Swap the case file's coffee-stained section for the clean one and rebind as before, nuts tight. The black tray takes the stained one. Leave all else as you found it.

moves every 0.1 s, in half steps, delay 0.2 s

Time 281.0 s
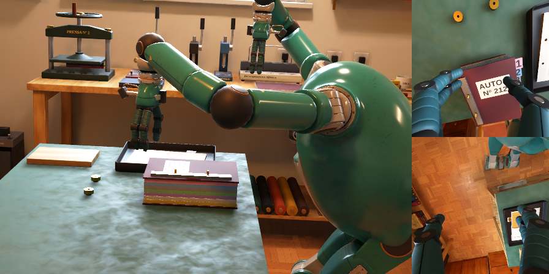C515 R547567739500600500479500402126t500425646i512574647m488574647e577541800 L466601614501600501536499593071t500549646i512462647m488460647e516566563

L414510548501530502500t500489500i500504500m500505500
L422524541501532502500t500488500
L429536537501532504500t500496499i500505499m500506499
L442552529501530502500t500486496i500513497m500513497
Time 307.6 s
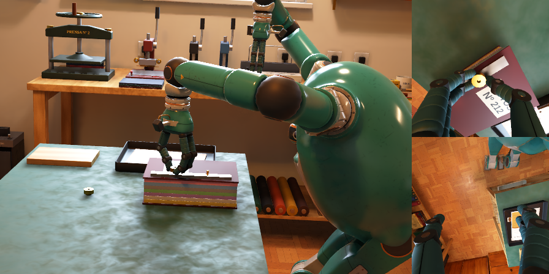C515 R547568739500600500479500402126t500425646i512574647m488574647e577541800 L487613598500600500421500562015t500516645i512484646m488483647e540557545

L500498500500466500500t500503500i500497500m500497500
L500498500500434500500t500504500i500496500m500496500
L499498498500406500500t500506500i500494500m500495500
L499500498502394499500i500494500m500497500
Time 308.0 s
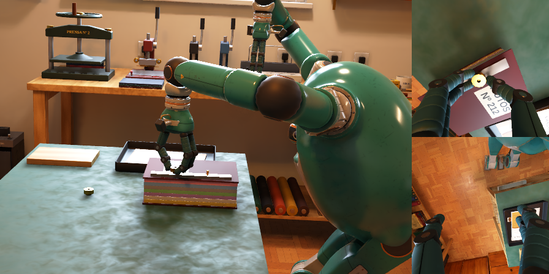C515 R547568739500600500479500402126t500425646i512574647m488574647e577541800 L487613598500600500414500550020t500519645i512482646m488481647e540557545

L499500498502390499500i500497500
L501498498500390500500
L501498498500390500500i500501500
L502500499502390501500
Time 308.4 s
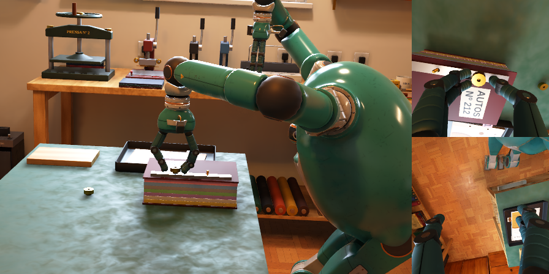C515 R547568739500600500479500402126t500425646i512574647m488574647e577541800 L486613598500600500402500478031t500524645i512476647m488477647e540557545

L502500499502388501500
L502500499502388499500
L502500499502390499500
L502500499502390499500
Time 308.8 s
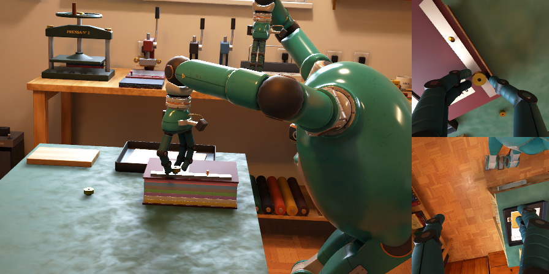C515 R547568739500600500479500402126t500425646i512574647m488574647e577541800 L487613597499600500449500414031t500524645i512476647m488477647e541557545

L502500499502390499500
L501500502502390499500
L501500502500390500500
L502502501500390500500e501494502
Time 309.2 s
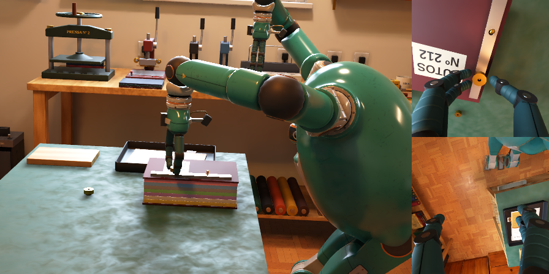C515 R547568739500600500479500402126t500425646i512574647m488574647e577541800 L487613597500600500528501404031t500524645i512476647m488477647e541557545

L502502501502390499500
L501498502502390499500
L501500502502390499500
L501500502502390499500
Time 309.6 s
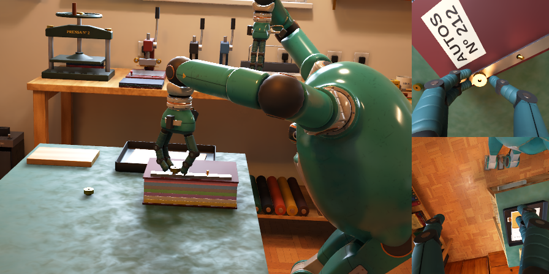C515 R547568739500600500479500402126t500425646i512574647m488574647e577541800 L487613598499600500589500455031t500524645i512476647m488477647e541556545

L501500502502390499500
L498500501500390500500
L498500501500390500500
L498500501502390501500
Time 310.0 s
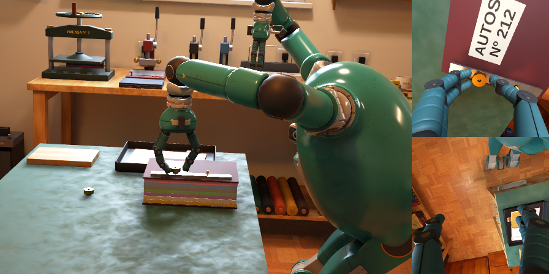C515 R547568739500600500479500402126t500425646i512574647m488574647e577541800 L488613598500600500594500534031t500524645i512476647m488477647e541556545

L498500501502390501500
L498500501502390499500
L499500502500390500500
L498500501500390500500
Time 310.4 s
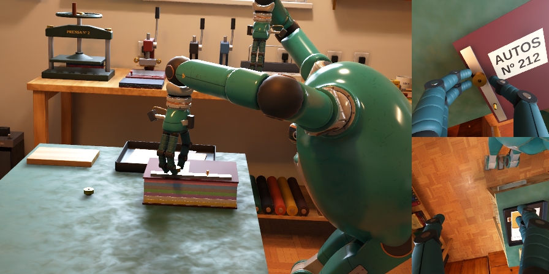C515 R547568739500600500479500402126t500425646i512574647m488574647e577541800 L487613598500600500540500592031t500524645i512476647m488477647e541556545

L498500501502398499500
L499500498502436499500
L500500500500476500500
L500500500
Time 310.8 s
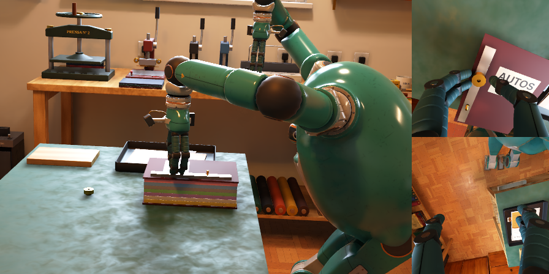C515 R547568739500600500479500402126t500425646i512574647m488574647e577541800 L487613598500600500463500593031t500524645i512476647m488477647e540557545

hold
Lt500496500i500504500m500505500
L500502500500502500500t500489500i500511500m500511500
L500502500500506500500t500491498i500506499m500507498
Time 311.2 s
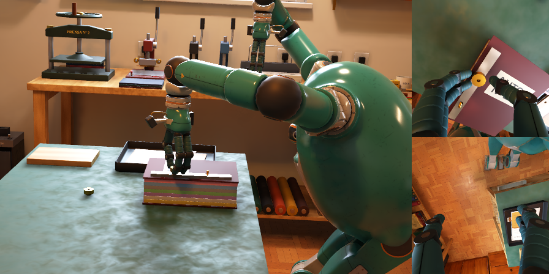C515 R547568739500600500479500402126t500425646i512574647m488574647e577541800 L487613598500600500453500588031t500524645i512477647m488477647e540557545

L500502500500518500500t500498500i500502500m500503500
L500502500500536500500t500492497i500507498m500508497
L500500500500566500500t500479490i500518493m500518493e502492501
L502500499498594501500t500474487i500521491m500521491
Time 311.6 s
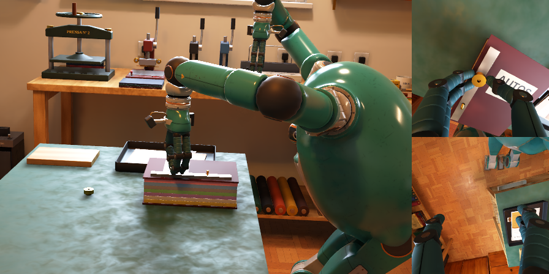C515 R547568739500600500479500402126t500425646i512574647m488574647e577541800 L487613598500600500462500592019t500518645i512482647m488483647e540557545

L502500499498608501500t500476488i500518492
L502500499498610501500m500519492
L500498500500610500500
L499498498500610500500
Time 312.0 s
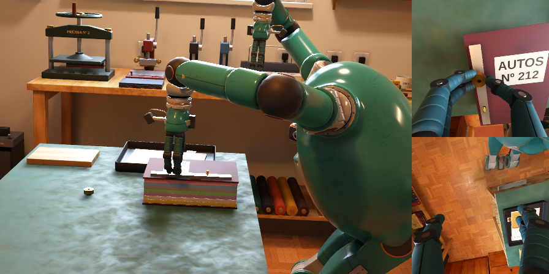C515 R547568739500600500479500402126t500425646i512574647m488574647e577541800 L487613598500600500529500596014t500516644i512485646m488485646e541556545

L499498498498610501500
L499498498498612501500t500473486i500520492m500521491
L499498498498612501500t500470483i500523490m500524489
L499498498500610500500t500468480i500525488m500526487
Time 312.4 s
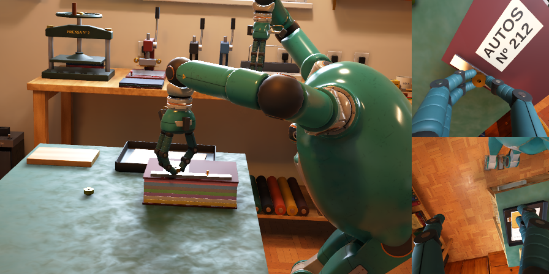C515 R547568739500600500479500402126t500425646i512574647m488574647e577541800 L488613598500600500590500544014t500516644i512485646m488485646e541556545

L498498499500610500500
L498498499498610501500t500468481
L498498499498610501500
L498498499498610501500
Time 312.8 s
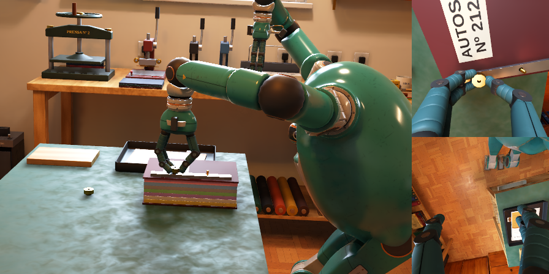C515 R547568739500600500479500402126t500425646i512574647m488574647e577541800 L488613598500600500594500465013t500515644i512485646m488485646e541556545

L496498499500612500500
L496498499498612501500
L496498501498610501500
L496498501498610501500
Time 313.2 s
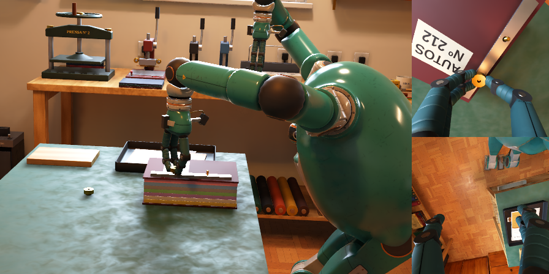C515 R547567739500600500479500402126t500425646i512574647m488574647e577541800 L487614597500600500538500408013t500515644i512485646m488485646e541556545

L496498501498610501500e497496503
L496498501498610501500
L497498503498610501500
L499498502498610501500
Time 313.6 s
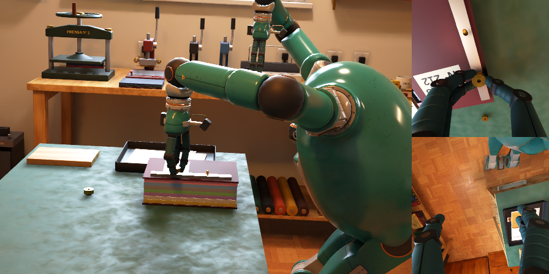C515 R547567739500600500479500402126t500425646i512574647m488574647e577541800 L487614597500600500459500409013t500515644i512485646m488485646e541557545

L499498502498612501500
L499498502498612501500
L499498502498610501500
L499498502498610501500
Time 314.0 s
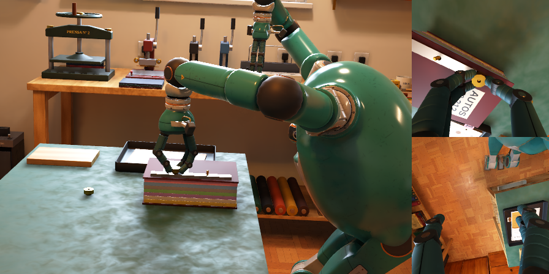C515 R547568739500600500479500402126t500425646i512574647m488574647e577541800 L487614597500600500405500467013t500515644i512485646m488485646e541557545

L501498502498610501500
L501498502500604500500
L501498502500566500500
hold
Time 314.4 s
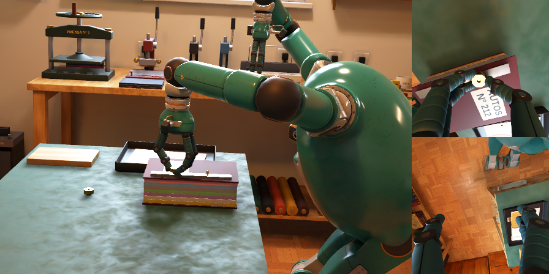C515 R547568739500600500479500402126t500425646i512574647m488574647e577541800 L487614598500600500411500546013t500515644i512485646m488485646e540557545

hold
hold
Lt500483493i500513495m500514495
L500496500500494500500t500501500i500501500m500501500
L500496500500482500500t500501500i500499500m500499500
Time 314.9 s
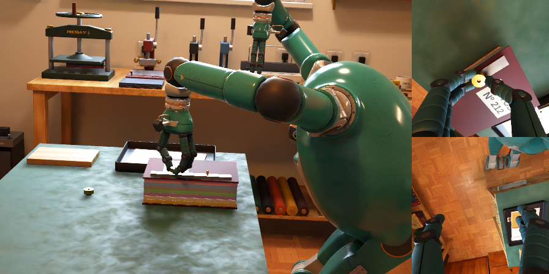C515 R547568739500600500479500402126t500425646i512574647m488574647e577541800 L487614598500600500421500562013t500515644i512485646m488485646e540558545

L500498500500464500500t500502500i500498500m500498500
L499498498501434502500t500502499i500497499m500497499
L499498498501406502500t500505500i500494500m500494500
L500498500502392499500t500507500i500494500m500494500e502492501
